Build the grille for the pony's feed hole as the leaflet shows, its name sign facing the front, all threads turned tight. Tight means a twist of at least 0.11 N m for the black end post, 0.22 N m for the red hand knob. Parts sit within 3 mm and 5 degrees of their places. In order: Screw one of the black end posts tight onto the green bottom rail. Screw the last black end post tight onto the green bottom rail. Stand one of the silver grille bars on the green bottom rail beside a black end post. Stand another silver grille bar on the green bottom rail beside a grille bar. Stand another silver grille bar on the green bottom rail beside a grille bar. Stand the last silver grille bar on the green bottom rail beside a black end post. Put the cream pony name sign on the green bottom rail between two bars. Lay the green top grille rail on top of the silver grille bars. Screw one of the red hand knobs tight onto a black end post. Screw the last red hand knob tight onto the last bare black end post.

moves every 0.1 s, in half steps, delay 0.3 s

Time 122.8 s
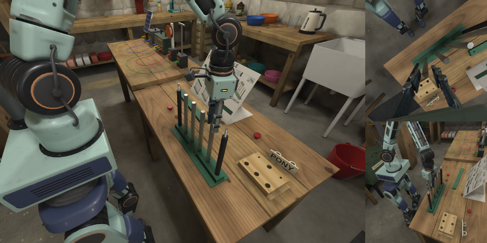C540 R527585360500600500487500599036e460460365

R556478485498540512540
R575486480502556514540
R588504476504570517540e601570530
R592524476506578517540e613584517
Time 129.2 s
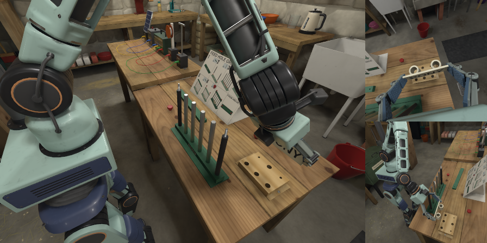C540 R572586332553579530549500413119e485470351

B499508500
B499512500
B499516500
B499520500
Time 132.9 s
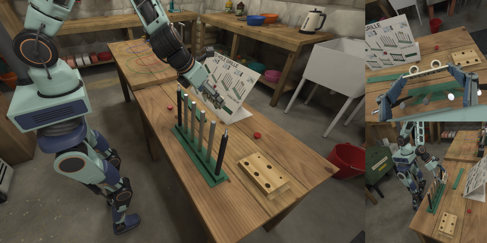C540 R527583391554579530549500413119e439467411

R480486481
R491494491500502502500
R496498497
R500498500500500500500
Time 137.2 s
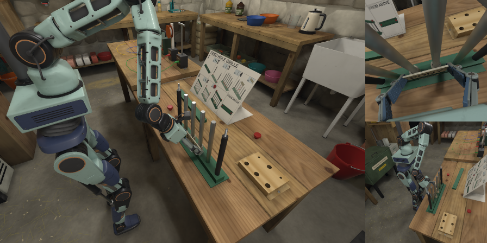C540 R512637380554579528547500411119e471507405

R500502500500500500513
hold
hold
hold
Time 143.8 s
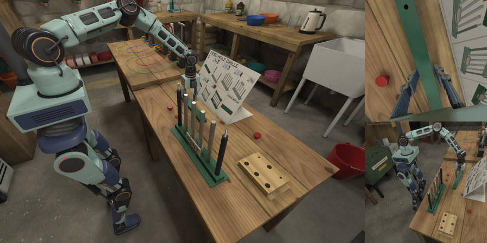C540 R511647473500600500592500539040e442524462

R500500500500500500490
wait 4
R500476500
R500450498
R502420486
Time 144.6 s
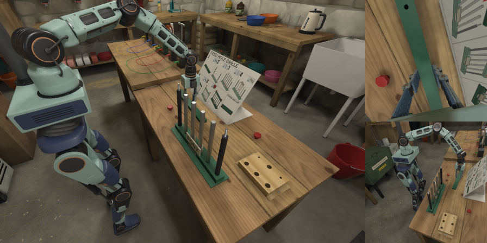C540 R511647473500600500592500539040e442524462

R502402470500498500500
R504398458
R505402450e486434482
R506406440500498502500
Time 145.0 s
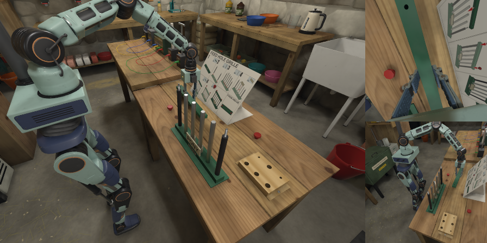C540 R511630469500600500592499540040e439512461

R507412436
R507414430498498500500
R505418430
R506420426500498500500
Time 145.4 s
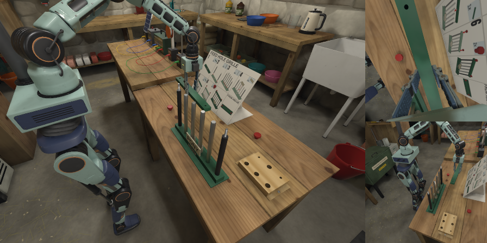C540 R513613458500600500591500541040e437498455

R506422424
R506422422500498500500
R504424422e494464467
R503428420e494468467
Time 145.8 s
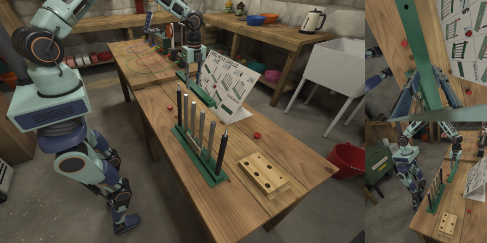C540 R514594440500600501591500542040e436486447

R499432419498498500500e495466463
R496434413
R490440412500498500500
R486450407
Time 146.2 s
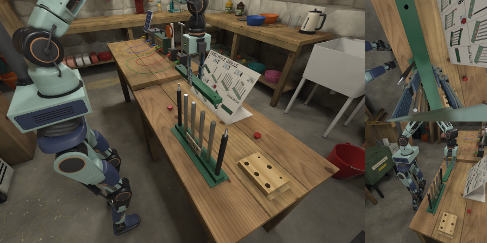C540 R515581424500600500590500544040e434478439

R481458405
R477466402500498500500
R474476406
R475484414
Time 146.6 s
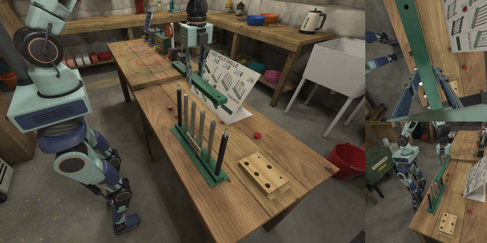C540 R512570404500600500589500545040e433470429

R479490431498500502500
R485494460
R494496483
R499496496
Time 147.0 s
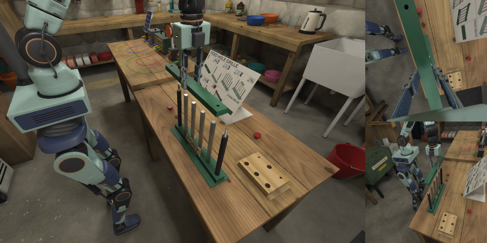C540 R507567386500600500589500546040e433466421

R500496498
hold
hold
hold
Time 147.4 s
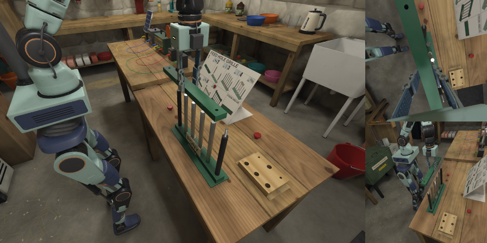C540 R506567383500600500589500546040e433466420

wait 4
R510508497
R523520497
R533526494
R533526494
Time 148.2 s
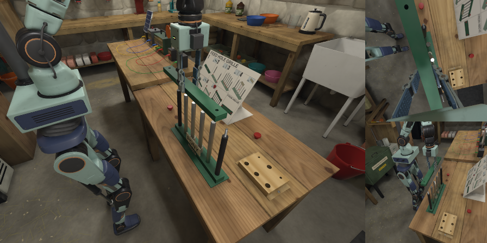C540 R507568383500600500589500546040e434467420

R527524496500500498500e530524504
R521522497
R510518499
R502516498
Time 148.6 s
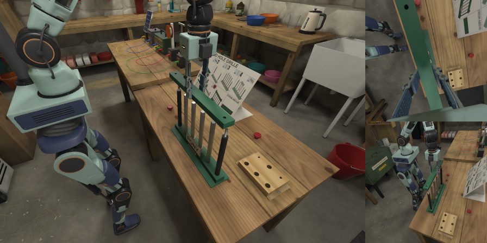C540 R514574382500600500589500546040e442473421

R500514498
R500510500
R500504500
hold
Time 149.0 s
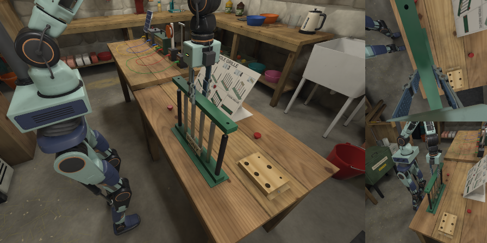C540 R516579382500600500589500546040e445475421

R498496500
hold
R500498502
R500508500
R500518500
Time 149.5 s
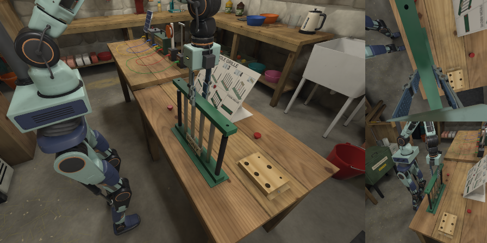C540 R516580382500600500589500546040e445475421

R498520500
R498516500
R498514500
R500514500
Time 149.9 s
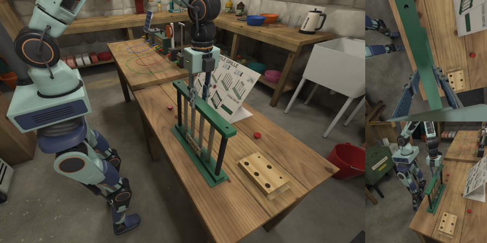C540 R516584382500600500589500546040e446476421

R500508500
hold
hold
R500504500500500500516
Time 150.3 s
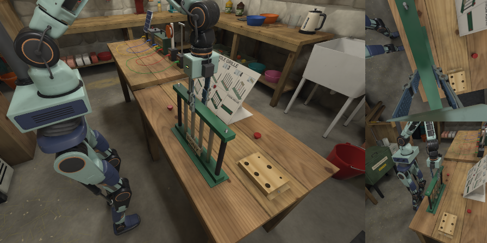C540 R516587382500600500589500546040e447478421

hold
hold
hold
hold
hold
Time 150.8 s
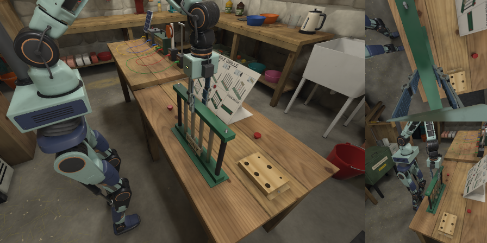C540 R516587382500600500589500546054e448478421

R500488500
R500468500
R497450510500496500503
R491440523500488500500
R480442546500478500500
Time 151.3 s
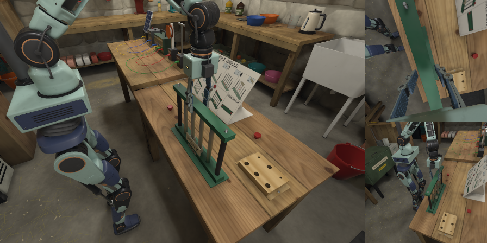C540 R516586382500600500589500546056e446476421

R471448567500466500500e443464519
R465458582500456502500
R462472590500450502500
R459486591500450502500
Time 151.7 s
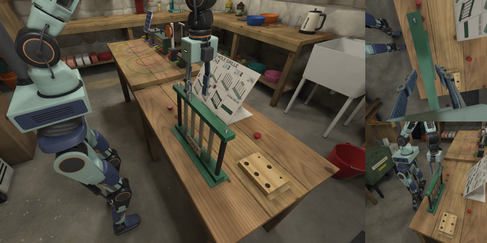C540 R513573389501600500582499557059e436469423

R459498593500450502500
R459508593500448500500
R459516595500448500500
R459524593502448502500
